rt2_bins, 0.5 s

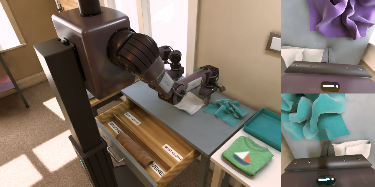R 588 -132 813, -1 1 -100, -100 0 1, 2. L 597 131 814, 0 -1 -100, 100 0 0, 0. Base. Camera -241 -682 1613, 45 67 -59, 79 -61 -10

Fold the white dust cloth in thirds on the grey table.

0 129 129 130 128 128 128 248 128 128 137 129 127 130 243 128 128 128
